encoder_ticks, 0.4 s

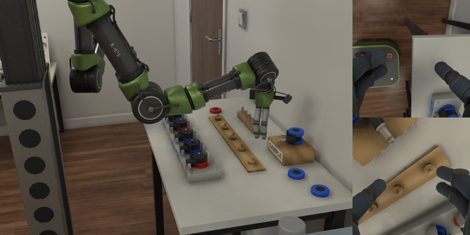R joints 1 18 90 34 -85 125, 612 -169 959, 1 0 -100, -53 -85 -1, 66, tips 0 -42 146, 12 40 147, -12 41 147. L joints 75 -19 132 48 -98 114, 247 448 973, 14 -1 -99, 99 -8 14, 61, tips 0 40 145, 12 -39 147, -12 -39 146. Torso joints 712. Base. Camera 107 -1292 1510, 18 91 -39, 98 -20 -3
2060,2257,3072,2431,1078,3472,66,0,-42,146,12,40,147,-12,41,147,2902,1832,3545,2593,937,3340,61,0,40,145,12,-39,147,-12,-39,146,712,0,0,2048

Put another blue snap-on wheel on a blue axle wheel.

2166,2367,2863,2431,1161,3426,66,0,-43,146,12,41,147,-12,41,147,2902,1832,3545,2593,936,3340,62,0,40,145,12,-39,147,-12,-39,146,712,0,0,2048
